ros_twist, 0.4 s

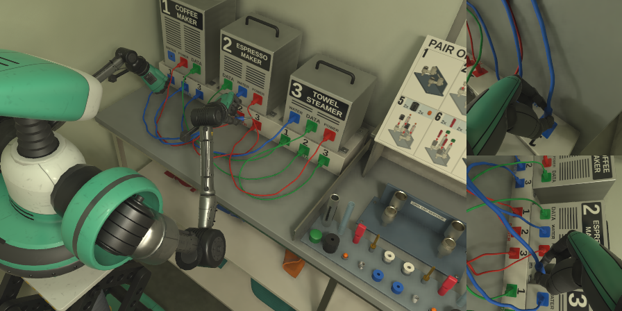R 580 -97 172, 63 -34 -70, 60 79 15, 3, tips 16 35 124, 16 59 126, 7 45 63, -10 43 56, -22 42 51. L 688 342 40, 76 31 -57, 9 82 56, 2, tips 16 -36 124, 15 -60 126, 7 -45 62, -10 -43 56, -22 -42 51. Base. Camera -222 -646 983, 58 40 -71, 60 -80 4

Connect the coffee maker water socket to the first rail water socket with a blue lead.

right_twist: {linear: {x: 0.000, y: 0.000, z: 0.000}, angular: {x: 0.00, y: 0.00, z: 0.00}}
right_gripper: {position: 0.000}
right_thumb: {thumb_x: 0.000, thumb_y: 0.000, thumb_z: 0.000}
right_index: {index_x: 0.000, index_y: 0.000, index_z: 0.000}
right_middle: {middle_x: 0.000, middle_y: 0.000, middle_z: 0.000}
right_ring: {ring_x: 0.000, ring_y: 0.000, ring_z: 0.000}
right_little: {little_x: 0.000, little_y: 0.000, little_z: 0.000}
left_twist: {linear: {x: 0.021, y: -0.001, z: 0.001}, angular: {x: 0.00, y: 0.00, z: 0.00}}
left_gripper: {position: 0.000}
left_thumb: {thumb_x: 0.000, thumb_y: 0.000, thumb_z: 0.000}
left_index: {index_x: 0.000, index_y: 0.000, index_z: 0.000}
left_middle: {middle_x: 0.000, middle_y: 0.000, middle_z: 0.000}
left_ring: {ring_x: 0.000, ring_y: 0.000, ring_z: 0.000}
left_little: {little_x: 0.000, little_y: 0.000, little_z: 0.000}
cmd_vel: {linear: {x: 0.000, y: 0.000}, angular: {z: 0.000}}
